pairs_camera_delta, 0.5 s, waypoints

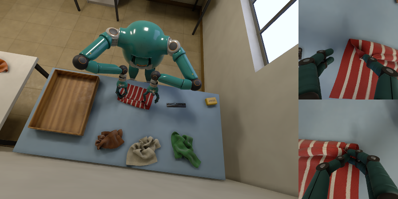R -239 -29 1171, -16 85 50, -98 -18 1, 0, tips 0 -4 142, 12 6 145, -12 5 145. L 10 7 1148, -16 78 61, -99 -11 -11, 72, tips 0 45 145, 12 -44 147, -12 -44 147. Base. Camera 1117, 10 -37 -92

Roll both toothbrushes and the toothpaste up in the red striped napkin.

R: position x=+0 y=+0 z=+0 thumb thumb_x=+0 thumb_y=+13 thumb_z=-7 index index_x=+0 index_y=-11 index_z=-5 middle middle_x=+0 middle_y=-11 middle_z=-5 | L: position x=-13 y=+3 z=-4 rotation rx=+8.4 ry=-7.6 rz=-11.6 grip=+1 thumb thumb_x=+0 thumb_y=+0 thumb_z=+0 index index_x=+0 index_y=+0 index_z=+0 middle middle_x=+0 middle_y=-1 middle_z=+0
